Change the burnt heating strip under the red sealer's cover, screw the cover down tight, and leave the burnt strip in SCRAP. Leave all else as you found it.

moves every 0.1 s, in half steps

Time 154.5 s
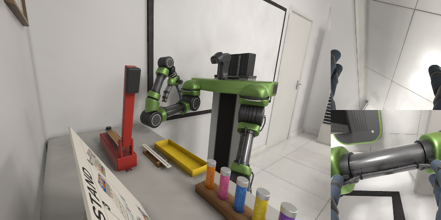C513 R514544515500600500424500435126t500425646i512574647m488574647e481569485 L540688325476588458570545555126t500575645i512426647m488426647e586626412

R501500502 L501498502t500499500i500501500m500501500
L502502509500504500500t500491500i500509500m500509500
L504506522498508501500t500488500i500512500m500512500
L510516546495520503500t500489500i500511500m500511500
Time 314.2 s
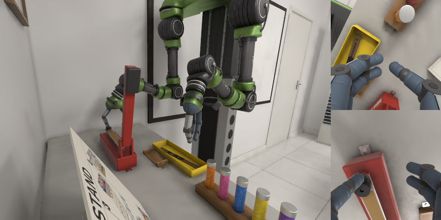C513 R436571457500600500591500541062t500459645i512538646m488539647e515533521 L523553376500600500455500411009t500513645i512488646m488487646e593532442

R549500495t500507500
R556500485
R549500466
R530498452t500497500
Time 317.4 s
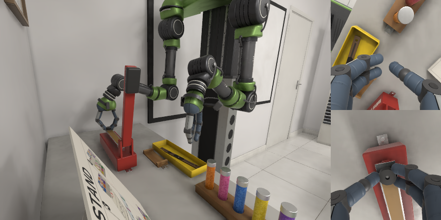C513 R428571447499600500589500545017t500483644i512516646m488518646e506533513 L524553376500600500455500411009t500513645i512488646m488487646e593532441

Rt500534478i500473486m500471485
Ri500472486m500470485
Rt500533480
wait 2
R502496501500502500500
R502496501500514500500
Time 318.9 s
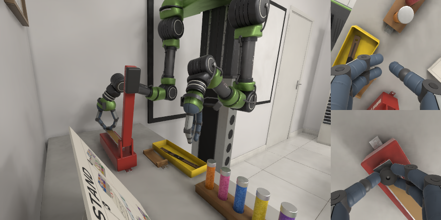C513 R428571448500600500600500506015t500485644i512515645m488518646e504533510 L523553376500600500455500411009t500513645i512488646m488487646e593532441

R502496501500520500500
R502496501500518500500
R502496501499520502500
R502496499499528502500i500475487m500469484
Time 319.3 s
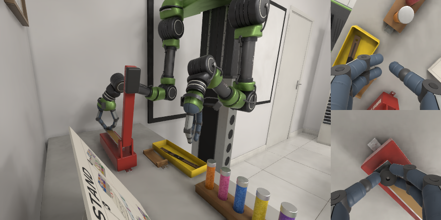C513 R428571448500600500600500497014t500485644i512514645m488518646e503533510 L523553376500600500455500411009t500513645i512488646m488487646e593532441

R502496499499534502500
R502496499500534500500
R501496498500530500500
R501496498500524500500t500532481i500477489m500468484
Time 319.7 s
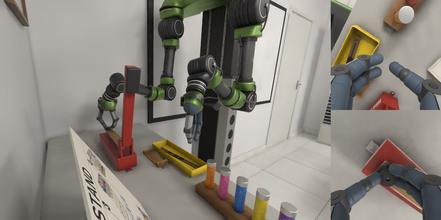C513 R428571448500600500598500481014t500485644i512513645m488519646e502533508 L523553376500600500455500411009t500513645i512488646m488487646e593532441

R501496496500520500500
R501496496499518502500
R502498501500498500500
hold
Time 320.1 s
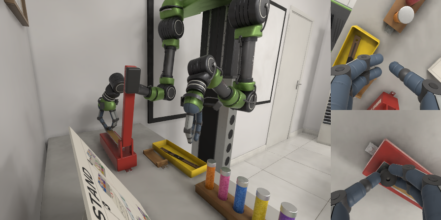C513 R428571448500600500597500475014t500485644i512513645m488519646e501533507 L523553376500600500455500411009t500513645i512488646m488487646e593532441

hold
hold
hold
R502498501500498500500t500524488i500484493m500476490
Rt500507497i500495498m500493498
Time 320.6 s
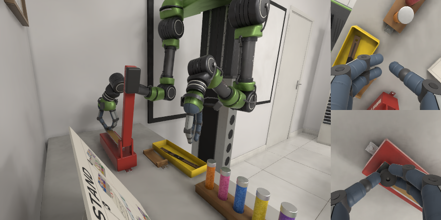C513 R428571448500600501598500478014t500485644i512513645m488519646e502533507 L524553376500600500455500411009t500513645i512488646m488487646e593532441

Rt500499500i500501500m500501500
R502500501500502500500t500498500i500502500m500502500
Rt500497500i500503500m500503500
R502496501t500496500i500505500m500503500
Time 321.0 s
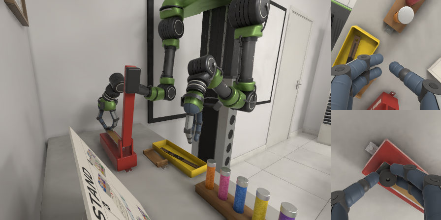C513 R428571448500600501598500478020t500481644i512515646m488522647e502533508 L524553376500600500455500411009t500513645i512488646m488487646e593532441

R502476501t500485501i500518501m500513500
R507456506499498502500t500480501i500528500m500518500
R526446524499488502500i500520500m500514500
R550448545500476500500i500509500
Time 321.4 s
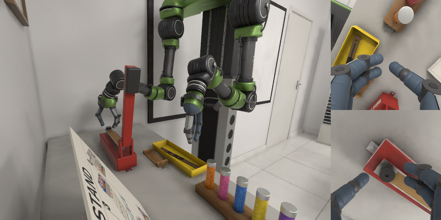C513 R429567449500600500598500479057t500464645i512538646m488537647e502533508 L523554376500600500455500411009t500513645i512488646m488487646e593532441

R575456567500464500500
R589460581500456500500
R598462588500452500500t500499501
R599462590500450500500
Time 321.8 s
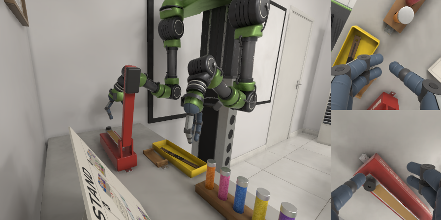C513 R441560459500600500600500499062t500460645i512539646m488539647e513533520 L524553376500600500455500411009t500513645i512488646m488487646e593532441

R597462590500452500500
R593464584500454500500
R579470572500460500500
R564476560501468498500
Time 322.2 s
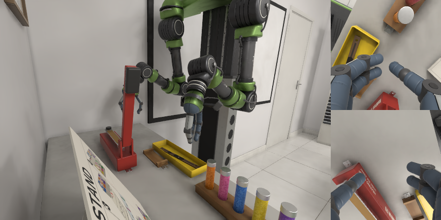C513 R455555472499600500597501524062t500460646i512539646m488539647e528528536 L524553376500600500455500411009t500513645i512488646m488487646e593532441

R543484539501480498500
hold
hold
hold
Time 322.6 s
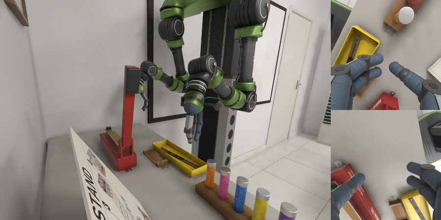C513 R460553477500600500595500532062t500460646i512539646m488539647e534525541 L524553376500600500455500411009t500513645i512488646m488487646e593532441

hold
hold
L499498504t500505500i500495500m500495500
L498498506t500514500i500486500m500487500
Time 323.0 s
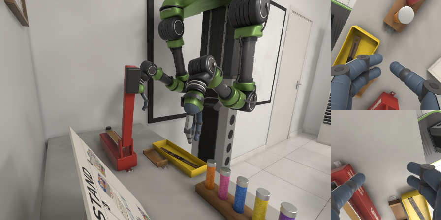C513 R460553477500600500595500532062t500460646i512539646m488539647e534525541 L523553376500600500455500411014t500516645i512485646m488485646e593532441

L496498505t500520500i500480500m500481500
hold
hold
Lt500503500
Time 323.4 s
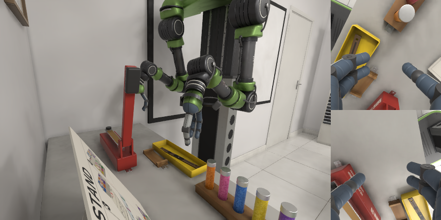C513 R460553477500600500595500532062t500460646i512539646m488539647e534525541 L523553376500600500455500411049t500534645i512468646m488468647e593532441

hold
hold
hold
hold
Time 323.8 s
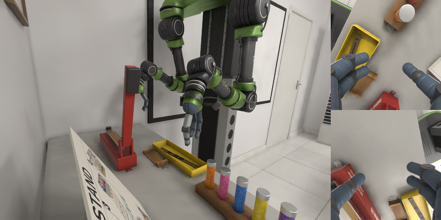C513 R460553477500600500595500532062t500460646i512539646m488539647e534525541 L523553376500600500455500411050t500534645i512467646m488467647e593532441

hold
hold
hold
hold
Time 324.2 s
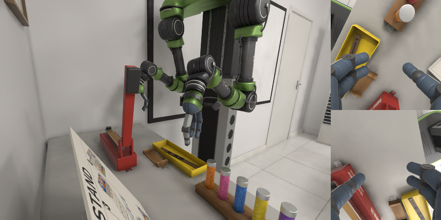C513 R460553477500600500595500532062t500460646i512539646m488539647e534525541 L523553376500600500455500411050t500534645i512467646m488467647e593532441

done
